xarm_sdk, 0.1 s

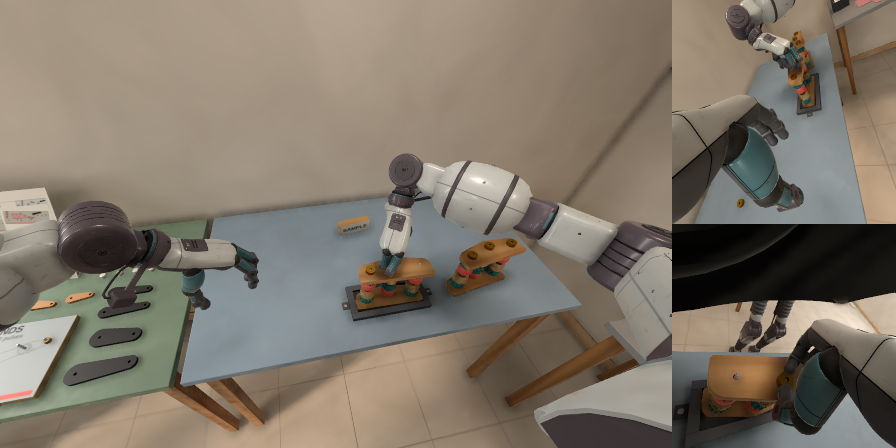R 526 -292 939, 0 -1 -100, -77 64 -1, 8, tips 24 38 132, 26 78 134, 9 54 90. L 500 119 1028, 0 0 -100, -34 94 0, 79, tips 22 -8 153, 34 -107 155, 9 -108 155. Camera 139 -22 1528, 69 -19 -70, -27 -96 0
right.set_servo_cartesian([525.6, -291.8, 938.9, -179.5, -0.7, -129.7])
right.set_gripper_position(56)
right.move_thumb(23.6, 37.8, 131.6)
right.move_index(26.4, 78.1, 133.6)
right.move_middle(8.6, 54.0, 89.9)
left.set_servo_cartesian([499.8, 118.6, 1028.4, -179.9, -0.3, -159.9])
left.set_gripper_position(563)
left.move_thumb(21.5, -8.2, 153.4)
left.move_index(34.0, -107.4, 155.0)
left.move_middle(9.4, -107.5, 154.8)

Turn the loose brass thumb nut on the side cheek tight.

right.set_servo_cartesian([525.3, -293.3, 939.3, -180.0, -0.1, -159.2])
right.set_gripper_position(0)
right.move_thumb(25.8, 50.7, 126.6)
right.move_index(28.6, 66.8, 128.5)
right.move_middle(8.6, 54.0, 86.0)
left.set_servo_cartesian([499.3, 118.5, 1028.4, -179.9, -0.3, -159.9])
left.move_thumb(21.7, -8.2, 153.4)
left.move_index(34.0, -107.6, 155.0)
left.move_middle(9.4, -107.7, 154.8)
